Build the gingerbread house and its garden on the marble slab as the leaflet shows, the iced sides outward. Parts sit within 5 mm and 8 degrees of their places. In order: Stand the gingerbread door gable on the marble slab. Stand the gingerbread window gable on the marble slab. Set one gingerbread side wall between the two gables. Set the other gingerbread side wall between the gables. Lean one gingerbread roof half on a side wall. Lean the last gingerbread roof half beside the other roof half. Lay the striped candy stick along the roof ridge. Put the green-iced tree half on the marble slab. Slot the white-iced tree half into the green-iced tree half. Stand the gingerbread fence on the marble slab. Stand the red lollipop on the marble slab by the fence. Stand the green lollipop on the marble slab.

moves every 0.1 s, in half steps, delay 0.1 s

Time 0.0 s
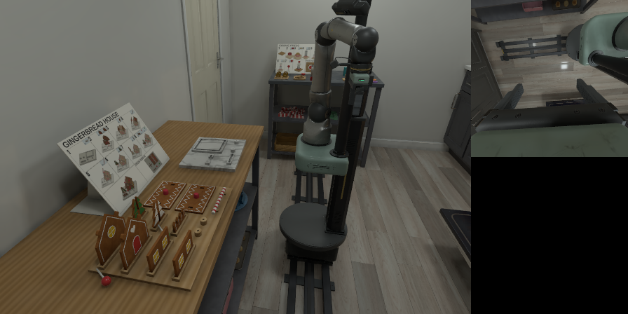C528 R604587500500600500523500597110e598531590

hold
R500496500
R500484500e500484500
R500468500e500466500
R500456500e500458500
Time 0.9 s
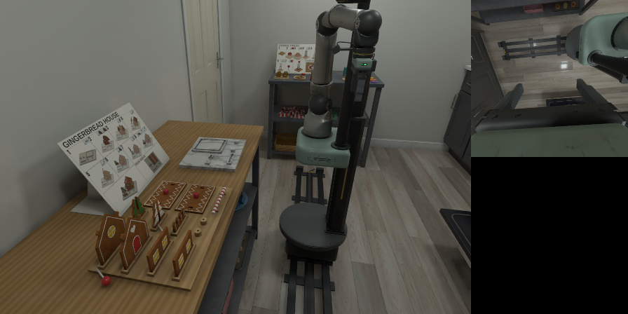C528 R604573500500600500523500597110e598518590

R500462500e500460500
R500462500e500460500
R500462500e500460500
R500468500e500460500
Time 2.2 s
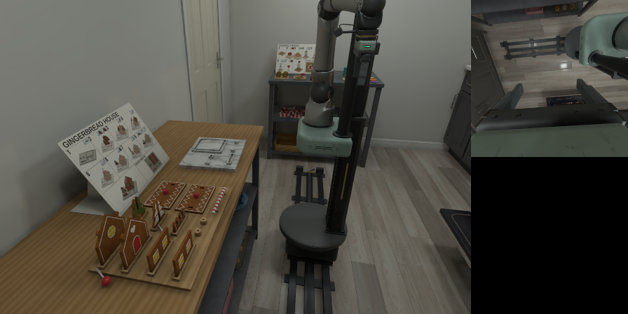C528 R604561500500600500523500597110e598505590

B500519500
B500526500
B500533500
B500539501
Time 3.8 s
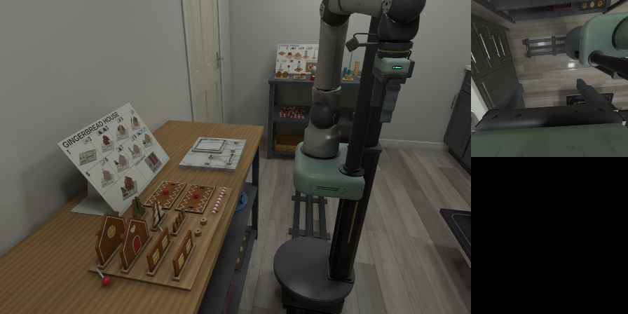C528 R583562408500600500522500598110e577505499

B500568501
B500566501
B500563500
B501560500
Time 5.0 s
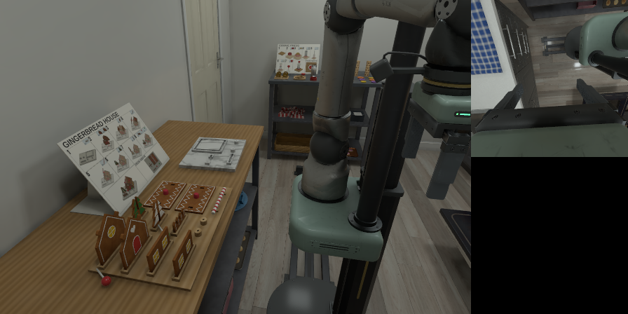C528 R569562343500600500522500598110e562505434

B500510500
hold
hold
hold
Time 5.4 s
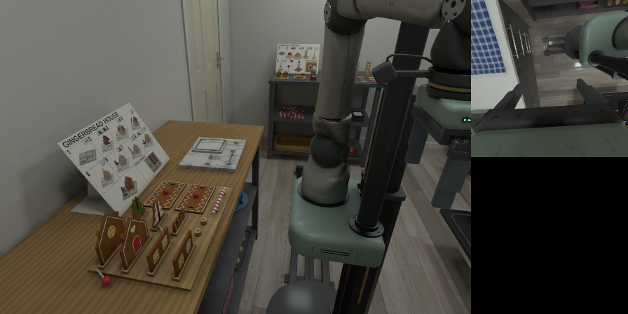C528 R568561341500600500522500598110e562505431

hold
hold
R500500500500500500460
R493496502500498500460
R484492506500496500460
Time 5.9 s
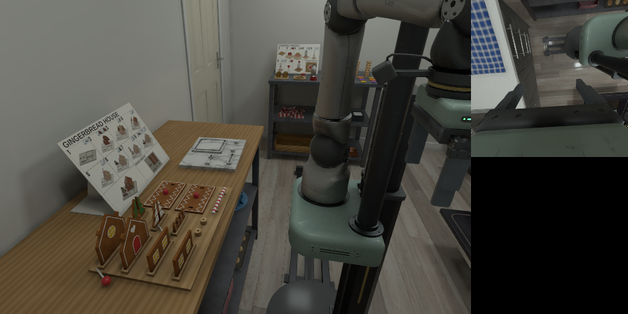C528 R568561341500600500522500598092e562505431

R464490514500488500464
R441488520500480500500
R418492531500474500500
R400502537500470500500
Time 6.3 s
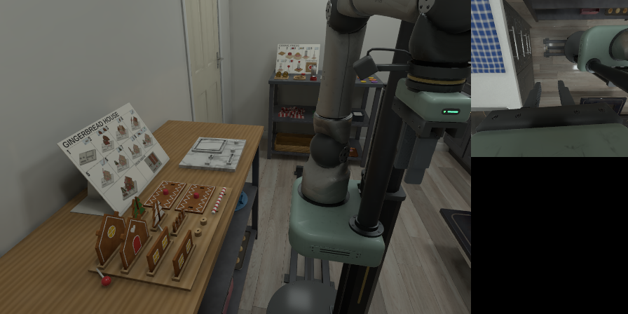C528 R560559344500600500513500599034e564505434

R393514539500468500500
R391526539502466500500
R395536540502466500500
R396542538500466500500
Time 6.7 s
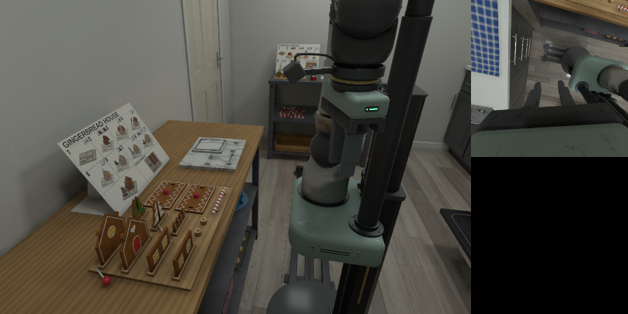C528 R534563353500600500485500599034e565504438

R398544538500468502500
R398544538500468502500
R398542536500468500500
R396542538500468500500
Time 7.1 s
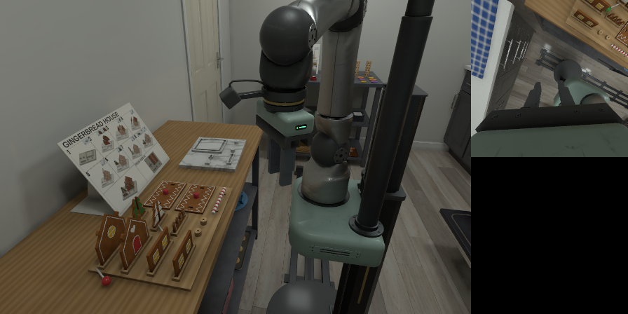C528 R511573362501600500461500592034e558505437

R396544538500466502500
R398544538500466502500
R398544536500468502500
R396544536501468502500
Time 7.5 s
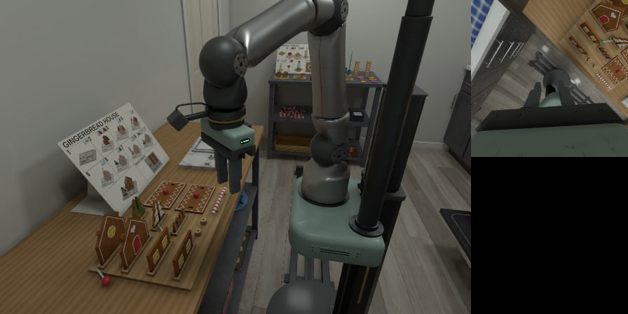C528 R488583370500600500439501579034e546507436

R396544538502468500500
R398542538500468500500
R398542536500468502500
R398544536500468502500
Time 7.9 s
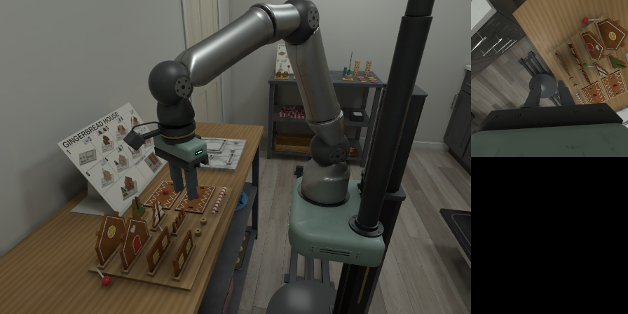C528 R465592378501600500421500561034e529513436

R396544538500468500500
R396540538500468502500
R398536536500468502500
R402532535500470502500
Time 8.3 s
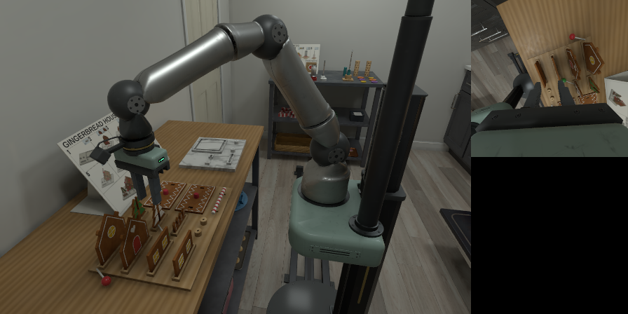C528 R442602387500600500408500540034e511523438

R420528529500476502500
R443520521500482500500
R467518510500488500500
R484520504
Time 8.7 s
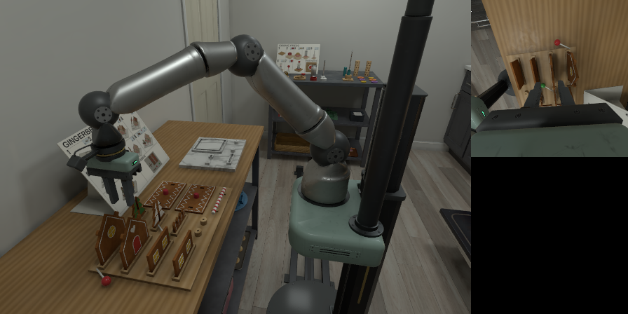C528 R427607392500600500403501525034e502531439

R498512501
hold
R500500500
hold
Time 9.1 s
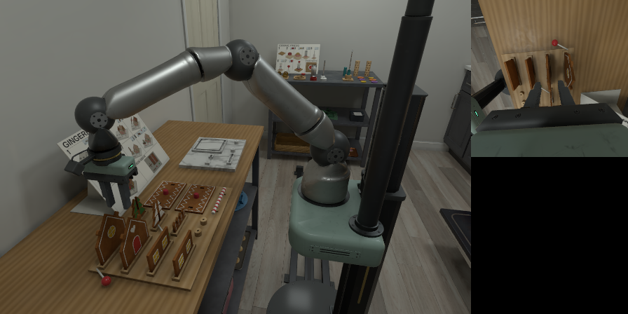C528 R425610393500600500403500523034e501532439

hold
R506500510
R512504519500500502500
R512518519
R508536510
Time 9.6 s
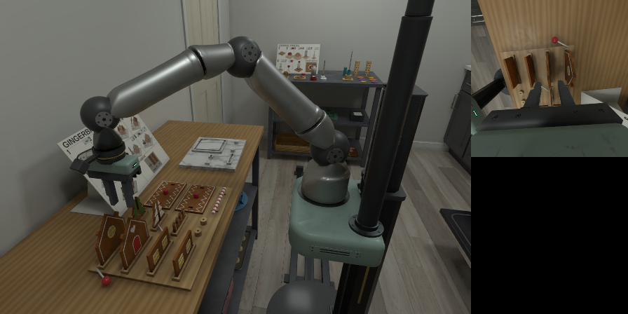C528 R427611396499600499403499523034e503530441

R501560504e483516508
R500576502
R500580500
R500574498
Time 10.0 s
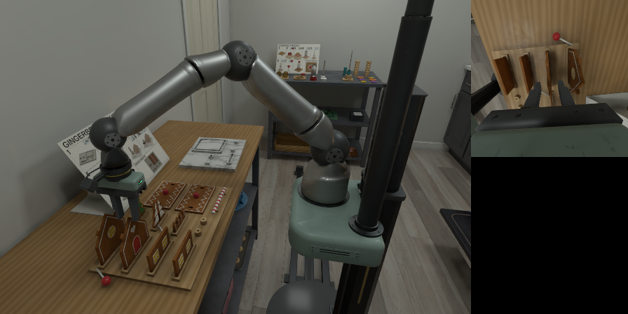C528 R427627396500600500403500523034e499535442

R500554498
R500534500
R500516500
hold
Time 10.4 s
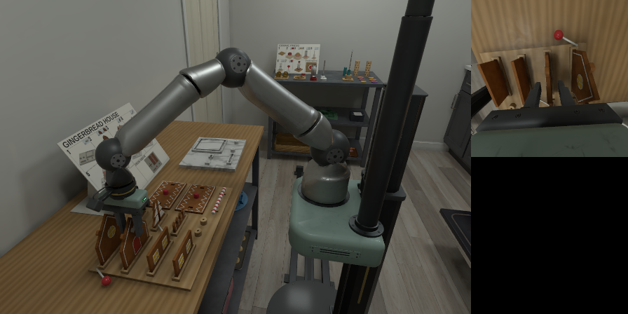C528 R427636396500600500403500523034e496538441

hold
R500498502500500500466
hold
hold
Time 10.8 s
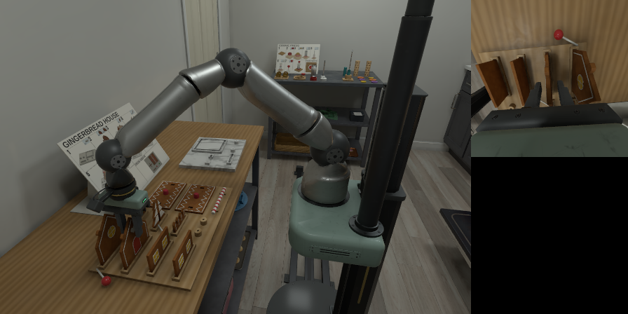C528 R427635396500600500403500523007e496538441

R500500500
hold
hold
R500486500
R500470500
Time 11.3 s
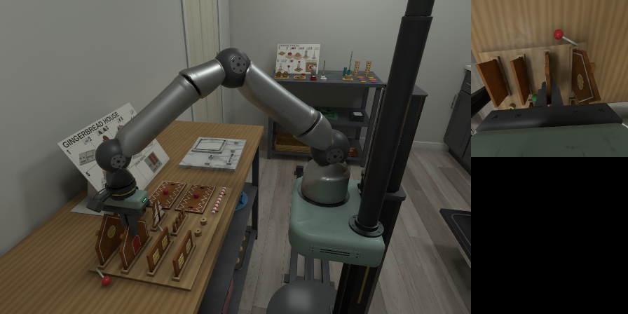C528 R427635396500600500403500523006e496538441

R500446500
R500426500
R502404507
R506394516
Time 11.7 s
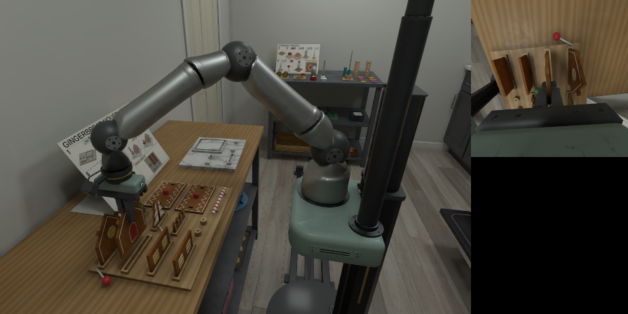C528 R427618397499600500403499523006e501532442

R513406538
R521432563
R529464588
R534490603
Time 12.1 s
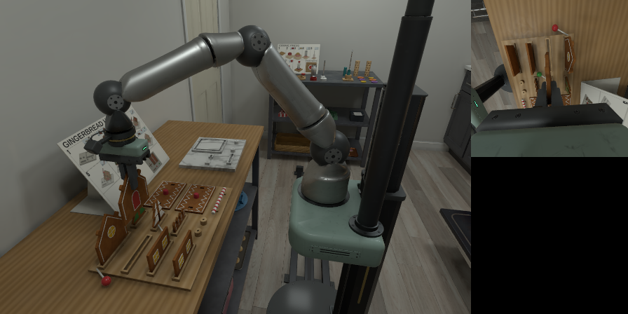C528 R432603410499600500403499523006e511523449

R536504612
R538512613500498498500
R538514613
R537514615
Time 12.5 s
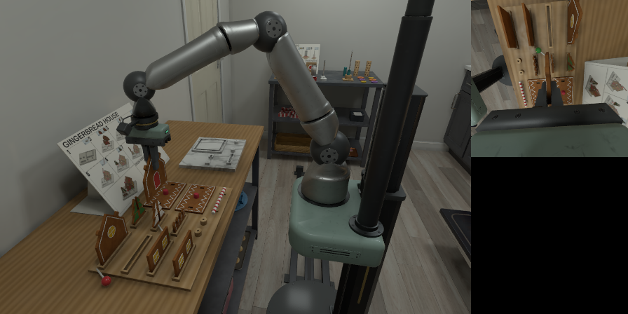C528 R440605435500600499402500522006e523516458

R538512613
R536512612
R535514614
R537514615500498500500
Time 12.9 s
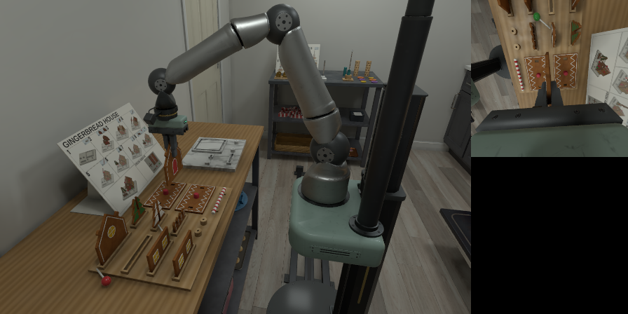C528 R448608461500600499402500522006e531513464

R538514613
R536514612
R536514612e520502536
R538514613
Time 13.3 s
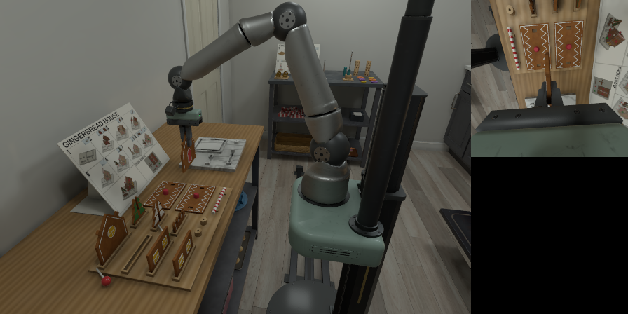C528 R456611486500600499402500521006e536513471

R537514615
R535514614502498500500
R537514615
R538512613
